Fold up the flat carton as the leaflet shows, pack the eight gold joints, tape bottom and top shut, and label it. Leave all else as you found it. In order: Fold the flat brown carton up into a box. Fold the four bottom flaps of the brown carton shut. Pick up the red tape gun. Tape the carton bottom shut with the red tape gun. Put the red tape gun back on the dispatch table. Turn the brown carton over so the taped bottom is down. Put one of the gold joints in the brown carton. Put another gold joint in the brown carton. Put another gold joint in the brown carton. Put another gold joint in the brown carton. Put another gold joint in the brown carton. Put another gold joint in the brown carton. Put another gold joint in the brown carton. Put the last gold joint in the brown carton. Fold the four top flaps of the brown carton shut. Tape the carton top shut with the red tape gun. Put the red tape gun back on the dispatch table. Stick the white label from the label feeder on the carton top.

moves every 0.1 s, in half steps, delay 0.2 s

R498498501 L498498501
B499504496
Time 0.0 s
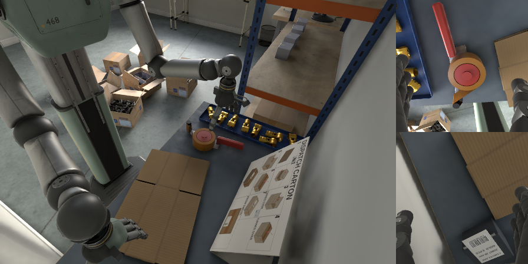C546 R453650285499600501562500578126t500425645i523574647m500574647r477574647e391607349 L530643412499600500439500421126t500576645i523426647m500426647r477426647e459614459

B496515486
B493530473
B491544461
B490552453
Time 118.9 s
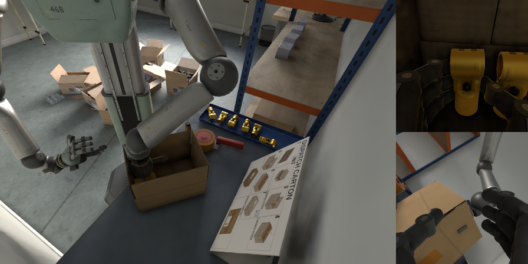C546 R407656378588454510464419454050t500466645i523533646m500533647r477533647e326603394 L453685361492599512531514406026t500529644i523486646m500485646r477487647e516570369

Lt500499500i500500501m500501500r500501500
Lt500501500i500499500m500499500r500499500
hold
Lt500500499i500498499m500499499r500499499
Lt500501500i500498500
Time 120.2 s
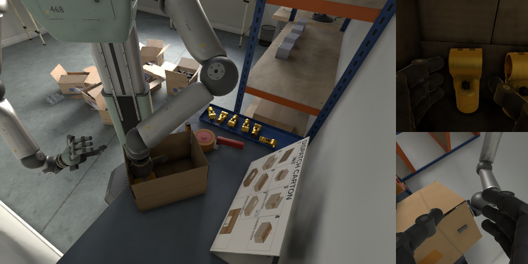C546 R407656378588454510464419454050t500466645i523533646m500533647r477533647e326603394 L453685362492599512531514406060t500545644i523468647m500467647r477468647e516569369

L512432497t500498501
L526392500t500494501
L549368506t500493501
L573356512502500499500t500494500
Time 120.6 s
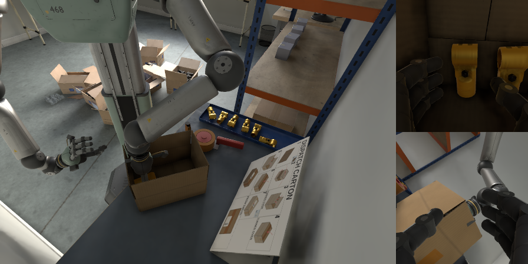C546 R407656378588454510464419454050t500466645i523533646m500533647r477533647e326603394 L455670361492599512531514406061t500545645i523467647m500467647r477467647e523562369

L589370525501502497500t500495500
L593404542501508497500t500496500
L596432554503514498500t500496500
L604446559502516496500e569450589
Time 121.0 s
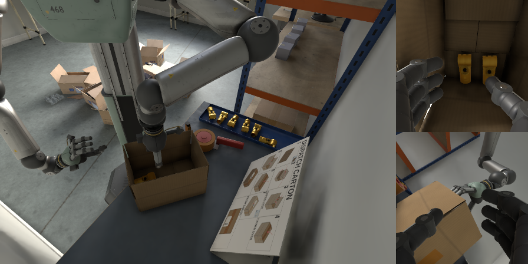C546 R407656378588454510464419454050t500466645i523533646m500533647r477533647e326603394 L473644366493599511529513405055t500539645i523467647m500467647r477467647e541545380

L607460556502518496500t500497500e565456601
L609472555501518497500t500497500e556464614
L613486555501518497500
L612500553501518497500
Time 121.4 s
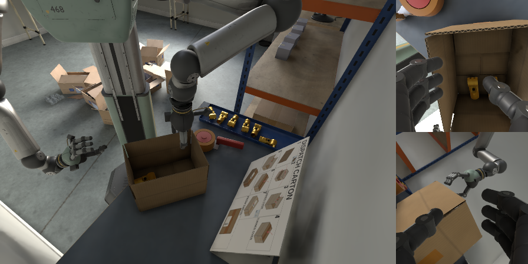C546 R407656378588454510464419454050t500466645i523533646m500533647r477533647e326603394 L500634380497599513515513402051t500536645i523467647m500467647r477467647e556535404

L614512552502518499500
L610524547500518500500
L609536545499520498500
L605542543498520497500
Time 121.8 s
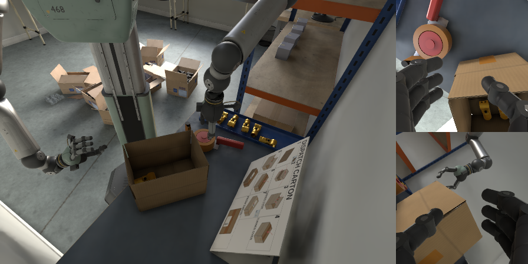C546 R407656378589455510464419454050t500466645i523533646m500533647r477533647e326603394 L525638391499599513502513401050t500535645i523467647m500467647r477467647e561531431

L605550543497518499500
L603556542496518501500
L600560542496520501500
L600562542496520501500e497500517
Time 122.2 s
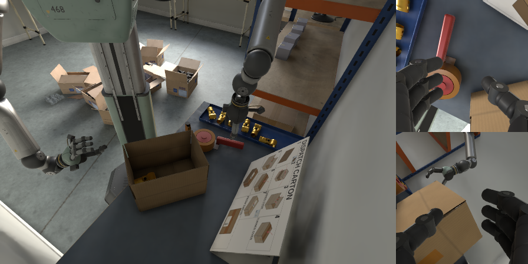C546 R407656378589455510464419454050t500466645i523533646m500533647r477533647e326603394 L549650400501599512487512401050t500535645i523467647m500467647r477467647e560528444

L597562541493520500500e499504506
L596564544493520500500e500508493
Re508498497 L597564549494520502500e502512477
L597562549492520503500e503518465
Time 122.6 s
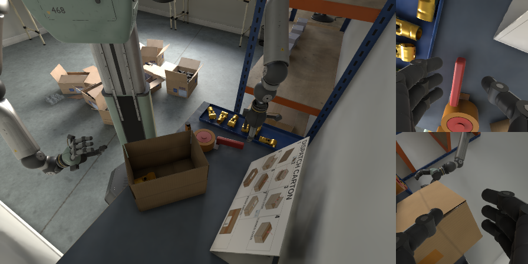C546 R407656378589455510464419454050t500466645i523533646m500533647r477533647e325604394 L568663408501600508474508404050t500535645i523467647m500467647r477467647e560529445

L599558552489522502500
L597552560489522502500
L576534550491518501500
L535512524
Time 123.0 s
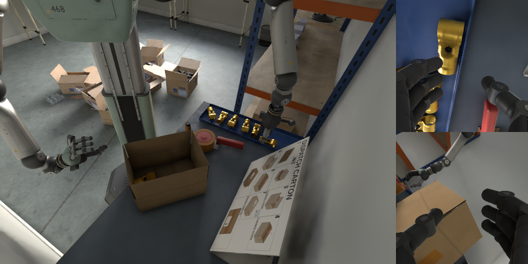C546 R407656378589455510464419454050t500466645i523533646m500533647r477533647e327603393 L592677422499600502457501410050t500535645i523467647m500467647r477467647e560535436

hold
hold
hold
hold
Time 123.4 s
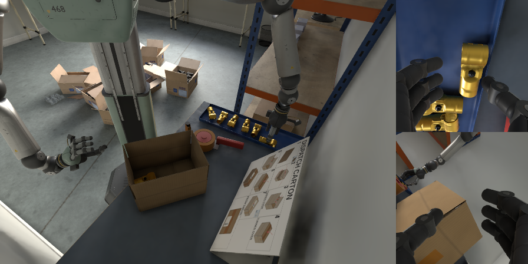C546 R407656378589455510464419454050t500466645i523533646m500533647r477533647e327603393 L594678423499600500455500411050t500535645i523467647m500467647r477467647e560537434

L499514496499508498500
L500528493499516498500e496530479
L502522499500512500500e495526489
L505506511
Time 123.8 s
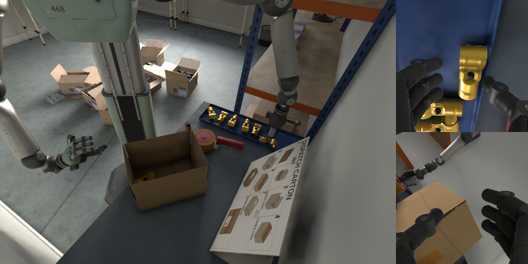C546 R407656378588455510464419454050t500466645i523533646m500533647r477533647e327603394 L595681422500600500450500413050t500535645i523467647m500467647r477467647e560540432

L507500517
L506504520
L504510517t500497499
L503514512t500494499
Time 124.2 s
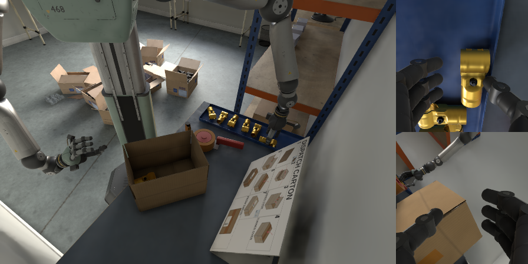C546 R407656378588455510464419454050t500466645i523533646m500533647r477533647e327603394 L596683423500600499449499414055t500539646i523467647m500467647r477467647e559543431

L501514509t500492499
Lt500491500
Lt500490500
Lt500489500
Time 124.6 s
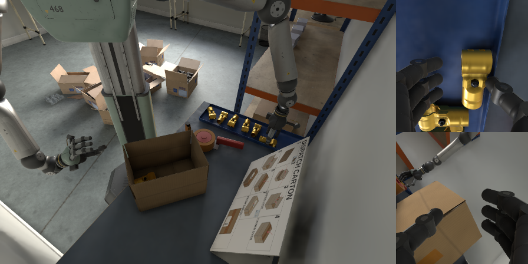C546 R406656378588454510464419454050t500466645i523533646m500533647r477533647e327603394 L596683424499600498449497414055t500540645i523467647m500467647r477467647e559544431

Lt500497500i500502500m500502500r500502500
L502516511t500499500i500505500m500505500r500505500
L502520511t500500501i500505500m500505500r500505500
Lt500499501i500505500m500505500r500505500
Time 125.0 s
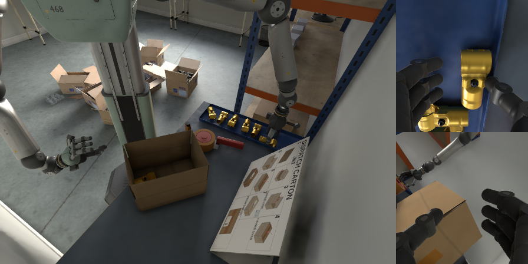C546 R406656378588454510464419454050t500466645i523533646m500533647r477533647e327603393 L596684424499600497449497414055t500541644i523469647m500469647r477469647e559544431

L500520507t500499501i500505500m500505500r500505500
Lt500499501i500505500m500505500r500505500
L498520504t500499501i500505500m500505500r500505500
Lt500499501i500505500m500505500r500505500
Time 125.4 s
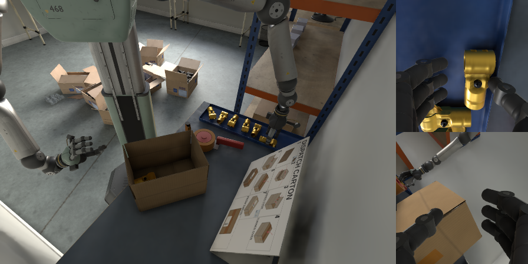C546 R406656378588454510464419454050t500466645i523533646m500533647r477533647e327603393 L597684425499600497449497414051t500544644i523476647m500476647r477476647e559545431

Li500505500m500505500r500505500
Li500505500m500505500r500505500
Li500505500m500505500r500505500
Li500505500m500505500r500505500
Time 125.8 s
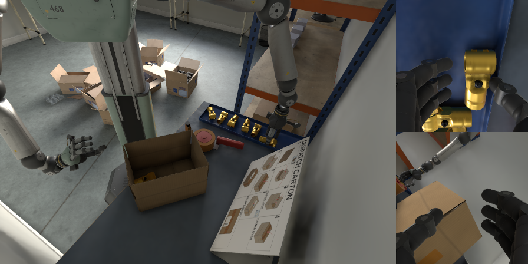C546 R406656378588454510464419454050t500466645i523533646m500533647r477533647e327603393 L597684425499600497449497414046t500545644i523481647m500481647r477481647e559545431

Li500505500m500505500r500505500
Li500505500m500505500r500505500
Li500505500m500505500r500506500
Li500505500m500505500r500506500
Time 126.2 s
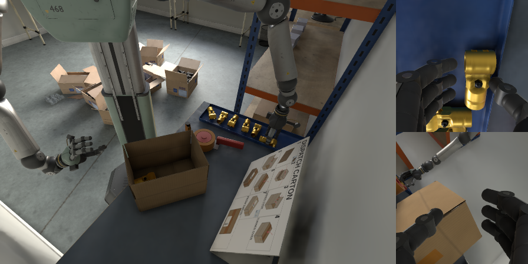C546 R406656378588454510463419454050t500466645i523533646m500533647r477533647e327603393 L597684425499600497449497414041t500545644i523486647m500486647r477487647e559545431

Li500505500m500505500r500506500
Li500506500m500506500r500506500
Li500503500m500503500r500502500
Lt500494501i500501499m500501499r500502499
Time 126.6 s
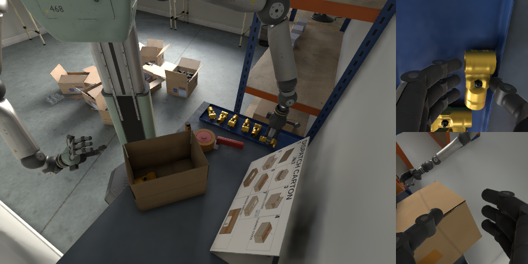C546 R406656378588454510463419454050t500466645i523533646m500533647r477533647e327603393 L597684425499600497449497414035t500545644i523492647m500492647r477493647e559545431

Lt500486499i500504497m500504497r500504497
Lt500478498i500507496m500507496r500508496
Lt500476497i500508496m500508496r500508496
Li500506497
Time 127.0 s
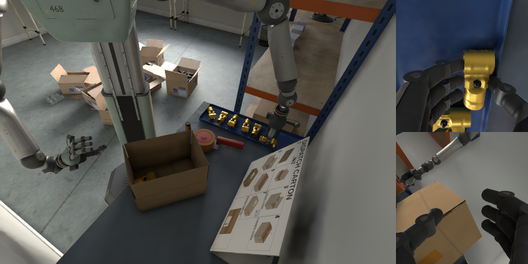C546 R406656378588454510463419454050t500466645i523533646m500533647r477533647e327603393 L596684424498600496449496414025t500540643i523497644m500498644r477499644e559545431

Lt500478497i500507498m500507498r500507498
hold
hold
Li500506497r500506497
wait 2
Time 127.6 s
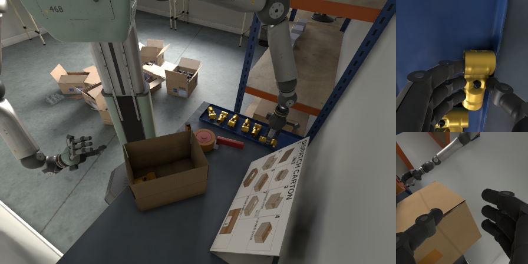C546 R406656378588454510463419454050t500466645i523533646m500533647r477533647e327603394 L596684424498600497449496414023t500540644i523499644m500499644r477500644e559545431

Lt500485498i500504498m500504498r500504498
Lt500497500i500501500m500501500r500501500
Lt500501500i500499500m500499500r500499500
hold
Lt500499501i500499500m500498500r500498500
Lt500499501i500499500m500498500r500498500
